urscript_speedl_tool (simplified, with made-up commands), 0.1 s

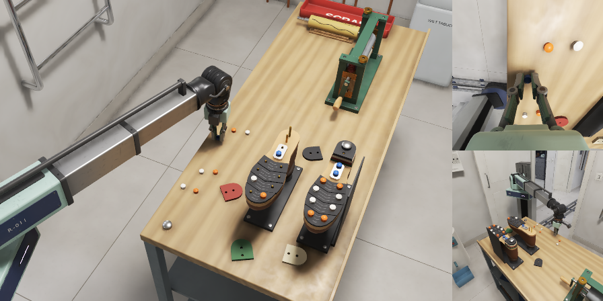R -38 1181 1099, 0 100 -1, 96 0 -26, 14. Base. Camera 1210, -1 75 66, 100 1 0

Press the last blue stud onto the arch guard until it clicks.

speedl(in_tool([-0.101, 0.150, -0.172, 0.00, 0.00, 0.00]), a=5)
rq_move(255)
set_base([0.000, 0.000, 0.00])
